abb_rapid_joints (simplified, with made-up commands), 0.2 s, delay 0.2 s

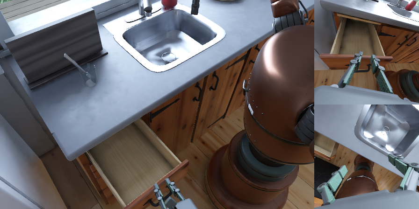R joints 155 71 -117 89 -45 101 -140, 478 -199 1222, 0 0 -100, 0 -100 0, 138. L joints 108 109 -140 109 1 39 -116, 531 378 870, 40 -73 -56, -87 -50 3, 32. Torso joints 270. Camera 520 662 1693, 7 -61 -79, -99 -11 0
T_ROB_R: MoveAbsJ [154.8,71.1,-116.6,88.6,-44.6,101.1,-140.4], v10, fine, tool0;
T_ROB_R: g_MoveTo 138.0;
T_ROB_L: MoveAbsJ [107.8,109.3,-139.6,109.3,1.1,39.3,-115.9], v10, fine, tool0;
T_ROB_L: g_MoveTo 31.9;
Set_torso [270.2];

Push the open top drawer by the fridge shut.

T_ROB_R: MoveAbsJ [154.9,71.2,-116.5,88.6,-44.6,101.2,-140.4], v10, fine, tool0;
T_ROB_L: MoveAbsJ [84.0,100.1,-123.3,96.4,1.8,52.5,-129.8], v500, fine, tool0;
